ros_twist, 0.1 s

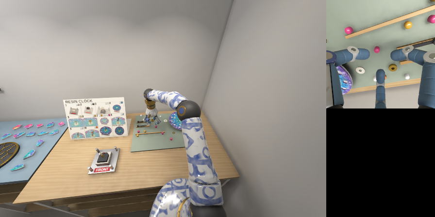R 612 159 85, -3 -4 -100, 75 66 -5, 41, tips 0 -30 135, 24 14 132, -24 14 132. Base. Camera 25 142 706, 77 -8 -64, -10 -99 0

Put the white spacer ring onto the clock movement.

twist: {linear: {x: 0.134, y: -0.182, z: -0.078}, angular: {x: -0.08, y: -0.04, z: -0.79}}
gripper: {position: 0.042}
thumb: {thumb_x: 0.000, thumb_y: 0.010, thumb_z: -0.032}
index: {index_x: 0.030, index_y: 0.023, index_z: 0.019}
middle: {middle_x: -0.029, middle_y: 0.022, middle_z: 0.020}
cmd_vel: {linear: {x: 0.000, y: 0.000}, angular: {z: 0.00}}
